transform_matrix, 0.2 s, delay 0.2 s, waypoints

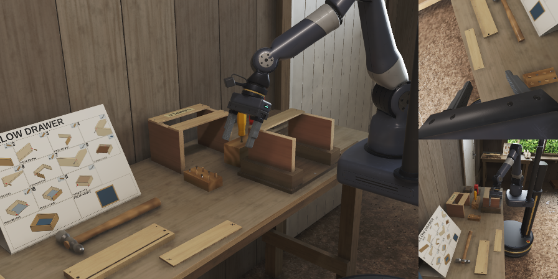R 307 456 212, 5 48 -88, 100 -10 0, 78. Base. Camera -505 1462 714, 63 -69 -36, -75 -66 -3
matrix: 0.083 0.995 0.047 0.307 0.874 -0.096 0.476 0.456 0.479 0.001 -0.878 0.212; gripper: 0.078
base: 0.000 0.000 0.000

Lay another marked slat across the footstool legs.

matrix: 0.087 0.995 0.057 0.297 0.831 -0.104 0.546 0.510 0.549 0.000 -0.836 0.214
